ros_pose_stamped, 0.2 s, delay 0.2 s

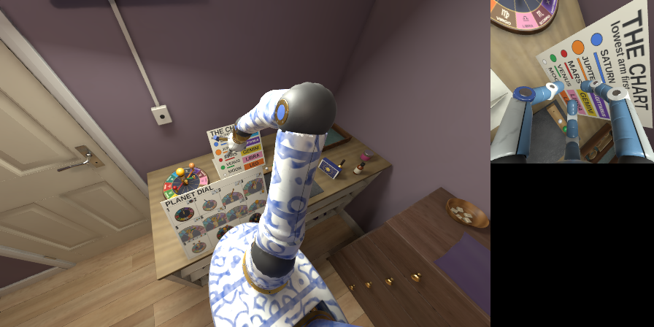R 548 -126 234, 50 1 -87, 46 -85 26, 31, tips 0 -23 146, 20 12 147, -20 12 146. Base. Camera 7 112 809, 56 -33 -76, -50 -87 0
pose: {position: {x: 0.5485, y: -0.1258, z: 0.2336}, orientation: {x: 0.928, y: 0.266, z: 0.250, w: 0.068}}
gripper: {position: 0.0306}
thumb: {thumb_x: 0.0000, thumb_y: -0.0232, thumb_z: 0.1461}
index: {index_x: 0.0204, index_y: 0.0118, index_z: 0.1465}
middle: {middle_x: -0.0200, middle_y: 0.0116, middle_z: 0.1461}
base: {forward: 0.0000, left: 0.0000, turn_left: 0.000}

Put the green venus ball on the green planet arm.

pose: {position: {x: 0.5155, y: -0.2029, z: 0.1809}, orientation: {x: 0.941, y: 0.200, z: 0.256, w: 0.094}}
gripper: {position: 0.0310}
thumb: {thumb_x: 0.0000, thumb_y: -0.0233, thumb_z: 0.1461}
index: {index_x: 0.0206, index_y: 0.0120, index_z: 0.1465}
middle: {middle_x: -0.0203, middle_y: 0.0115, middle_z: 0.1461}
